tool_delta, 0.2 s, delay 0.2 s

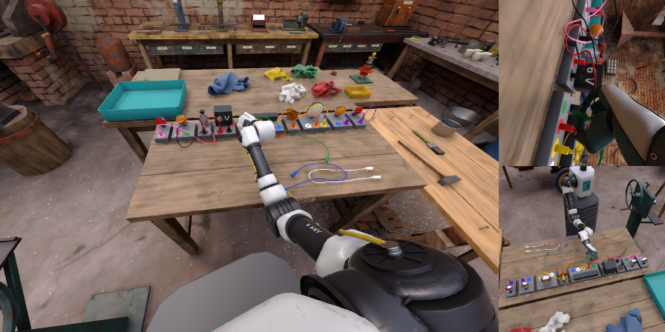R 14 513 674, 25 58 77, -92 -10 38, 2, tips 18 34 106, 21 57 108, 6 45 62, -10 43 56, -22 42 51. Base. Camera 1390, 2 78 63, 100 -3 0

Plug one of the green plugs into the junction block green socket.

R495529528496488488499t501511494i500489493m500500500r500500500l501500501 B500500500
